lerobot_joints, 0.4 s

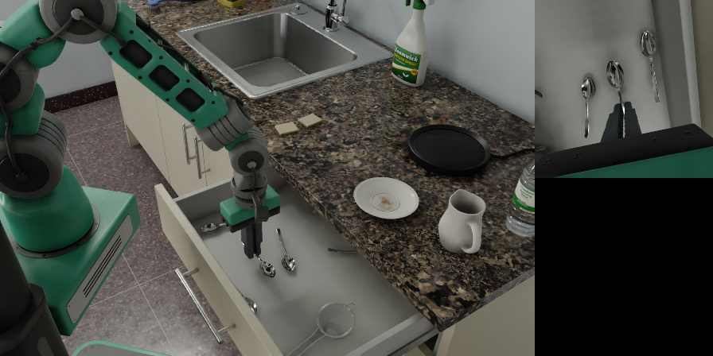R joints 65 2 41 105 0 32 -110, 216 -334 42, 0 0 -100, -71 70 0, 6. Torso joints 533. Camera -529 -562 857, 76 20 -62, 24 -97 -1
{"j1.pos": 64.9, "j2.pos": 2.1, "j3.pos": 41.3, "j4.pos": 104.8, "j5.pos": 0.1, "j6.pos": 31.7, "j7.pos": -110.1, "grip.pos": 6, "t1.pos": 533.0}

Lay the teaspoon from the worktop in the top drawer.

{"j1.pos": 64.8, "j2.pos": 3.3, "j3.pos": 41.9, "j4.pos": 104.1, "j5.pos": 0.1, "j6.pos": 30.5, "j7.pos": -110.1, "grip.pos": 0, "t1.pos": 533.0}
